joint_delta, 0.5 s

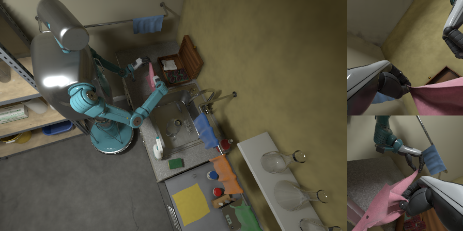R joints 39 17 -43 77 75 -59 -67, 490 -16 143, 22 24 -95, 0 97 24, 0, tips 15 43 122, 21 55 124, 4 54 123. L joints 4 19 -45 94 78 59 -67, 482 156 206, 94 15 -30, -29 -6 -95, 0, tips 14 -45 122, 21 -53 125, 4 -51 124. Torso joints 526. Base. Camera 172 -710 1278, 27 32 -91, 92 -36 15

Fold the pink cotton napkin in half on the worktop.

R525465503402514515429500t502511495i499491497m500498499 L537483504449545475500500t504486494i499514494m500503499 B500500500
